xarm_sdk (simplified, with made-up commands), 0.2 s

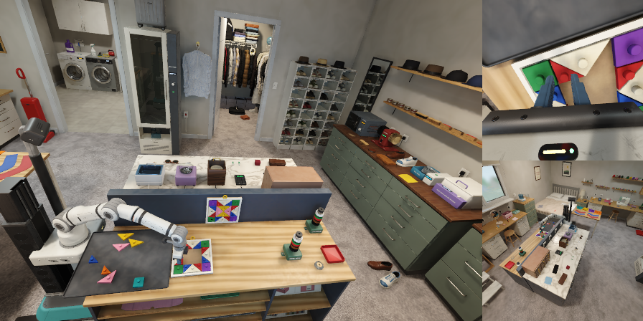R 724 -260 49, -1 1 -100, 22 98 0, 26. Base. Camera 801 -1061 1255, 20 83 -53, 98 -16 13
arm.set_servo_cartesian([723.5, -259.6, 48.8, 179.8, -0.5, 167.4])
arm.set_gripper_position(203)
base.move(0.0, 0.0, 0.0)

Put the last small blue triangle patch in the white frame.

arm.set_servo_cartesian([693.6, -256.5, 73.0, 179.8, -0.4, 163.5])
base.move(-0.1, 0.0, 0.0)
